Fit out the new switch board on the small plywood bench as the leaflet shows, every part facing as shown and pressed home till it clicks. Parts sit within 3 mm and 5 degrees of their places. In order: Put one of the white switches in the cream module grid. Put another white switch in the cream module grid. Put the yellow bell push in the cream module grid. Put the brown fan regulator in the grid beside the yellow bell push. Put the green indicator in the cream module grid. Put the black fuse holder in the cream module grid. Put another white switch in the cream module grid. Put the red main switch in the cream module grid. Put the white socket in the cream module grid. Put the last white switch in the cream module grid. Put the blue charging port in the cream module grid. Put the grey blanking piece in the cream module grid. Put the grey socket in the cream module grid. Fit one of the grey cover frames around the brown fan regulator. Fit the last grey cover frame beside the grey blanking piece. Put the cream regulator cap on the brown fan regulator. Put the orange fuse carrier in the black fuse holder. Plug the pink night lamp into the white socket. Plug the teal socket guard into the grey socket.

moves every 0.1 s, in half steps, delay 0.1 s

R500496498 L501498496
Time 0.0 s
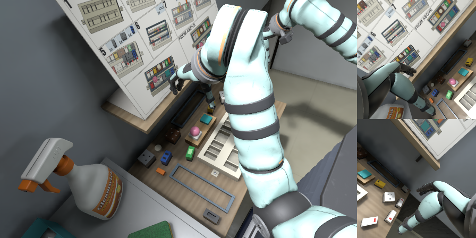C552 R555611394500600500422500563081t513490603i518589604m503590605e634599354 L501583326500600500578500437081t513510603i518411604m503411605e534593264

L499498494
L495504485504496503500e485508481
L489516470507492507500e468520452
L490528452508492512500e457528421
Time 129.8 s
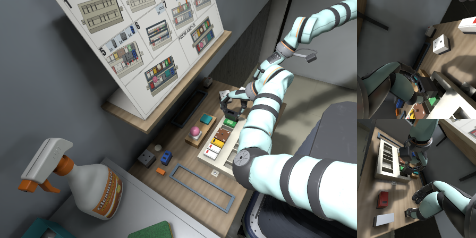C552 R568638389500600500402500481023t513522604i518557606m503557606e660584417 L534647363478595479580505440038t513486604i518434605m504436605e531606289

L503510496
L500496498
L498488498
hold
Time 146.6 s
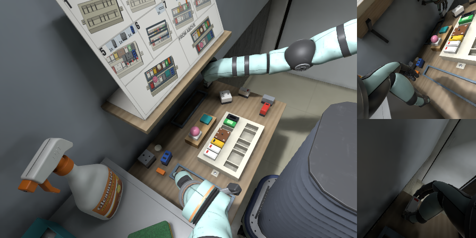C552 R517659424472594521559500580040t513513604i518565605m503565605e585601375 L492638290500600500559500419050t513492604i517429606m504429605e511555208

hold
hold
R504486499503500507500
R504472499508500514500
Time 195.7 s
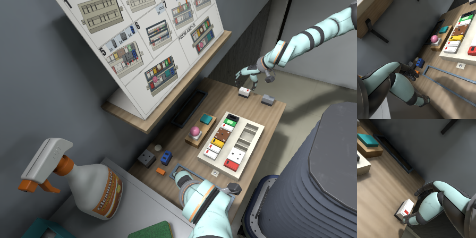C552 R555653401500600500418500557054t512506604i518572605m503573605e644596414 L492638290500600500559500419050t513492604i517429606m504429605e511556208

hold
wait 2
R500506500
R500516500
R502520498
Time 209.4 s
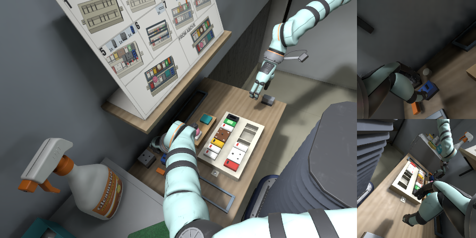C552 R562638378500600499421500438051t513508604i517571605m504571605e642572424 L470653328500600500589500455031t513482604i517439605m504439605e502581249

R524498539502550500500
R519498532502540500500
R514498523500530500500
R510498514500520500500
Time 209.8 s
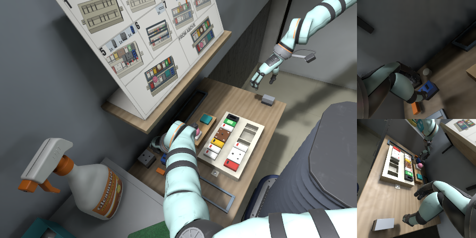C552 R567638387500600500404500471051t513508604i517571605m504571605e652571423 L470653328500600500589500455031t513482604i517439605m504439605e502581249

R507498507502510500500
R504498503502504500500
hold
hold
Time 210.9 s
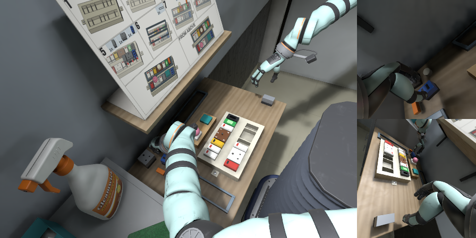C552 R568638389500600500402500481051t513508604i517571605m504571605e655571422 L469653328500600500589500455031t513482604i517439605m504439605e502581249

hold
L502506498
L502514498
L502520498
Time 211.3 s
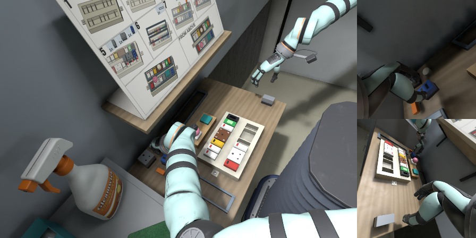C552 R568638389500600500402500481051t513508604i517571605m504571605e655571422 L469655328500600500589500455031t513482604i517439605m504439605e502581249

L502520498
L502516498
L500510498
hold
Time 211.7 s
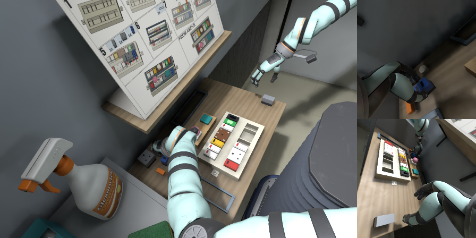C552 R568638389500600500402500481051t513508604i517571605m504571605e655571422 L470659328500600500589500455031t513482604i517439605m504439605e503584250

hold
L502498498
hold
Lt500498500i500503500m499503500
Lt500496500i500505500m499505500
Lt500496500i500505500m500505500
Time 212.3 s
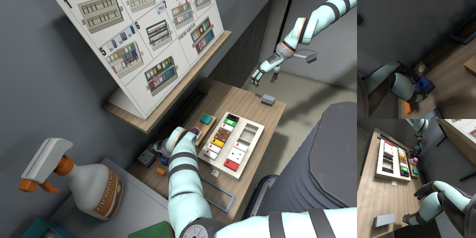C552 R568638389500600500402500481051t513508604i517571605m504571605e655571422 L470660328500600500589500455028t513482604i517441605m503441605e503585250

Lt500496500i500505500m500505500
Lt500497500i500505500m500505500
Lt500499500i500505500m500505500
Lt500497499i500502499m500501499
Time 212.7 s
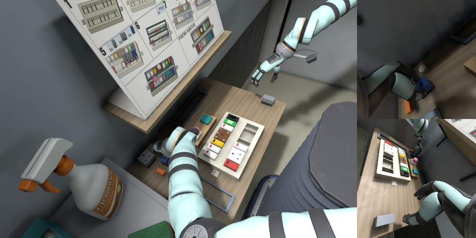C552 R568638389500600500402500481051t513508604i517571605m504571605e655571422 L470660328500600500589500455020t513479604i517446606m503446606e503585250

Lt501488497i500506497m500502498
Lt502480494i500510496m500504498
Lt502480494i500512496m500506498
hold
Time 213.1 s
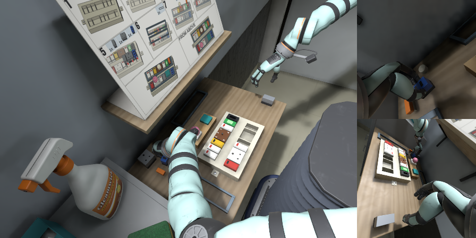C552 R568638389500600500402500481051t513508604i517571605m504571605e655571422 L470660328500600500589500455017t513477604i518447605m503446605e503585250

Li499513496m501507497
Lt501481494
hold
hold
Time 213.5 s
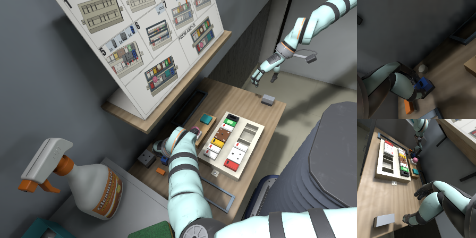C552 R568638389500600500402500481051t513508604i517571605m504571605e655571422 L470660328500600500589500455017t513477604i517447605m504447605e503585250

L500482498502500500500
L502464498504500503500e492480490
L502446498505500507500e488472486
L506434499505504507500
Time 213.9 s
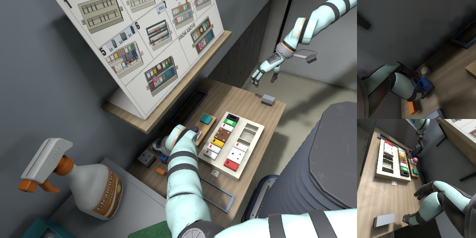C552 R568638389500600500402500481051t513508604i517571605m504571605e655571422 L470655328498600501589502455017t513477604i517447605m504447605e503583249

L530438505503516505500
L554448514500530502500
L572470519496542497500
L581490522493548493500
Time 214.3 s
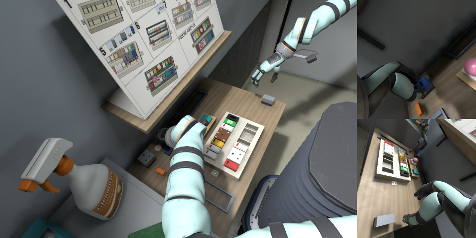C552 R568638389500600500402500481051t513508604i517571605m504571605e655571423 L478643330495600504581506441017t513477604i517447605m504447605e501576244

L585496525493550493500
L585496525493552493500
L585498525493552493500e493482527
L587498525493552493500
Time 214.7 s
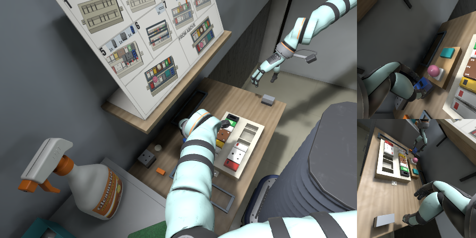C552 R568638389500600500402500481051t513508604i517571605m504571605e655571423 L496642336500600499553499415017t513477604i517447605m504447605e500574246

L587498525493550493500
L587496525493550493500
L587496523495552495500
L587498523495552495500
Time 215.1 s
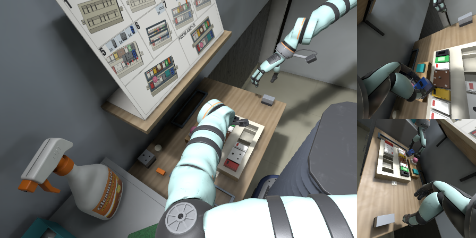C552 R568638389500600500402500481051t513508604i517571605m504571605e655571423 L515642341503600493517493402017t513477604i517447605m504447605e499571253

R500498498 L587498525494550497500
L589496526496550497500
L587496523496550499500
L585498523496550499500t503480493m500506498
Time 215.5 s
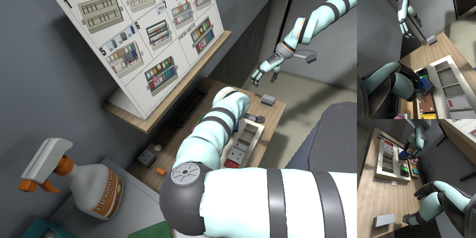C552 R568638389500600500402500481051t513508604i517571605m504571605e655571423 L534642347501599489479489403017t513477604i517447605m504447605e499569265

L579498522496546499500
L570498518496540499500
L551508511496530497500
L531520508497518495500
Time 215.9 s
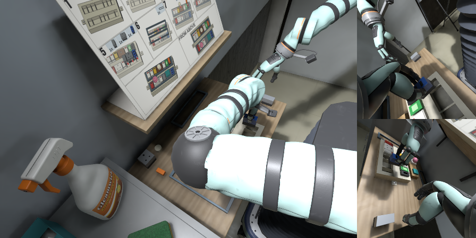C552 R568638389500600500402500481051t513508604i517571605m504571605e655571423 L550643352496599486448486416017t513476604i517447605m504446605e503569280

L516520503497508495500
L506512499
L503508496500502498500
L501508496
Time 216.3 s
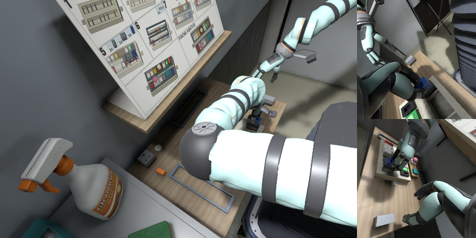C552 R568638389500600500402500481051t513508604i517571605m504571605e655571423 L553647353498599484443486419017t514476604i517447605m504446605e506572284

L500504498500500500500
L500500498
hold
hold
hold
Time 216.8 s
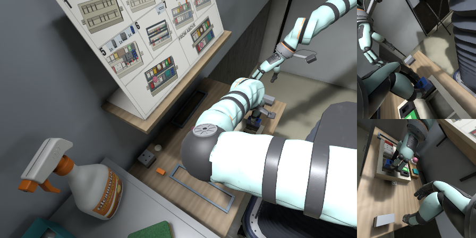C552 R568638389500600500402500481051t513508604i517571605m504571605e655571423 L553648353498599484443486419017t514476604i517447605m504446605e506573284

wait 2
L498500498t501481494
L498504498498500500500
L498506498
L499506496500500498500
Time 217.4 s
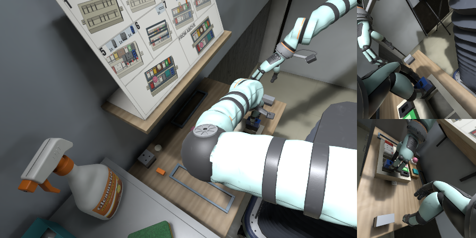C552 R568638389500600500402500481051t513508604i517571605m504571605e655571423 L552649353499598483443485420017t513476604i517447605m504446605e506574284

L501506496500500498500
L500506498
L500504502
L499500506502500500500
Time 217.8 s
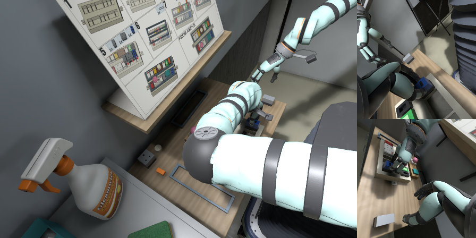C552 R568638389500600500402500481051t513508604i517571605m504571605e655571423 L552651353500598483442486419017t513476604i517447605m504446605e507575283

L500500502510500500500
L499504492522498500500
L500504486525498498500
L500504486518500499500
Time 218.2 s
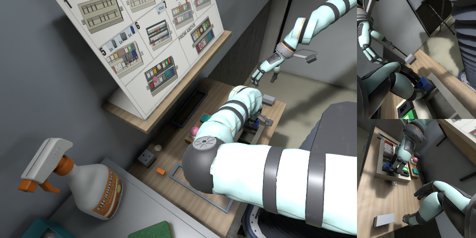C552 R568638389500600500402500481051t513508604i517571605m504571605e655571423 L552652353500600493443494418017t513476604i517447605m504446605e506578280

L500504490512500500500
L501502494506500499500
hold
hold
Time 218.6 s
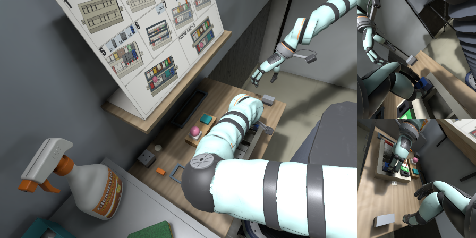C552 R568638389500600500402500481051t513508604i517571605m504571605e655571423 L552653352501600501443501418017t513476604i517447605m504446605e505581274

Lt502480493i500514495
L501502496t503469485i499521490m500511495
L501506496t505462479i499526487m500514494
L501510496
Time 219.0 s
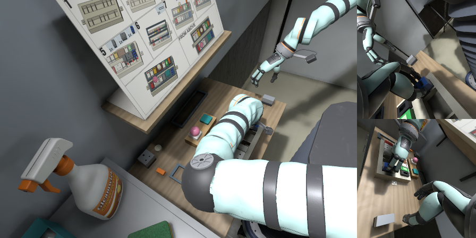C552 R568638389500600500402500481051t513508604i517571605m504571605e655571423 L552653352501600501443501418016t514476604i523448605m503447605e505581274

L501512494500500500500t504461478
L501512496
L500512498i499527487
L500514498
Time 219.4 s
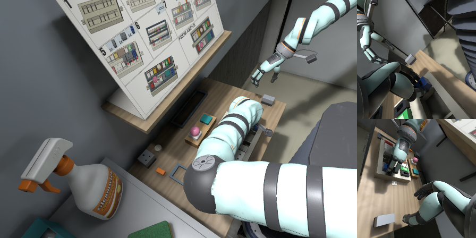C552 R568638389500600500402500481051t513508604i517571605m504571605e655571423 L552655352501600501443501418016t513475604i517447605m502447605e506583274

L498516498
L498518498
L498518498
L498514498
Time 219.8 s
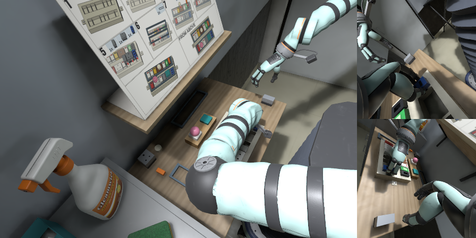C552 R568638389500600500402500481051t513508604i517571605m504571605e655572423 L552657352501600501443501418016t513475604i517447605m502447605e506584274

hold
L498510498
L498506498
L498502498
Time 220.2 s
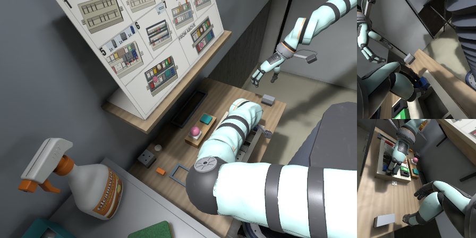C552 R568638389500600500402500481051t513508604i517571605m504571605e655572423 L552657352501600501443501418016t513475604i517447605m502447605e506584274

L498498498
L498496498
hold
hold
R505498497500510500500t500498500i500502500m500502500 Lt503476490i500517493m501509496
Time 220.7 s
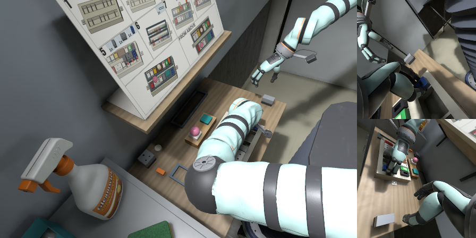C552 R568638389500600500402500481051t513508604i517571605m504571605e655571423 L552657352501600501443501418016t513475604i517447605m502446605e506584274

R507498497500520500500 L500496498t500496499i500503499m500502499
R509498495500530500500 L500494498t500501500i500499500m500499500
R514498492500540500500 Lt500501500i499499500m500499500
R517498493500550500500 L500494498t500501500i499499500m500498500
